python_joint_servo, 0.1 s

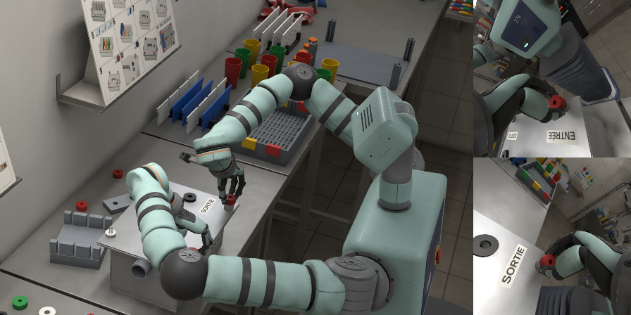R joints 121 40 -102 96 -111 133 -51, 438 -117 172, -4 2 -100, -30 -96 -1, 20, tips 13 22 104, 20 54 105, 5 56 105. L joints 94 54 -74 90 -81 112 47, 435 114 168, -1 -5 -100, 88 47 -3, 22, tips 13 -23 104, 19 -57 105, 6 -57 105. Torso joints 227. Base. Camera -36 1379 1256, 25 -81 -53, -93 -36 11
right.servo_j([2.116, 0.693, -1.788, 1.673, -1.945, 2.321, -0.899])
right.gripper.move(0.020)
right.move_thumb(0.013, 0.022, 0.104)
right.move_index(0.020, 0.054, 0.105)
right.move_middle(0.005, 0.056, 0.105)
left.servo_j([1.648, 0.943, -1.298, 1.568, -1.412, 1.952, 0.815])
left.gripper.move(0.022)
left.move_thumb(0.013, -0.023, 0.104)
left.move_index(0.019, -0.057, 0.105)
left.move_middle(0.006, -0.057, 0.105)
torso.move(0.227)
base.move(0.000, 0.000, 0.000)

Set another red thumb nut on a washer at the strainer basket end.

right.servo_j([2.082, 0.691, -1.776, 1.634, -1.921, 2.340, -0.824])
right.gripper.move(0.005)
right.move_thumb(0.015, 0.041, 0.098)
right.move_index(0.019, 0.047, 0.102)
right.move_middle(0.005, 0.045, 0.100)
left.servo_j([1.675, 0.906, -1.344, 1.533, -1.444, 2.023, 0.669])
left.gripper.move(0.007)
left.move_thumb(0.015, -0.041, 0.098)
left.move_index(0.018, -0.047, 0.102)
left.move_middle(0.006, -0.048, 0.102)
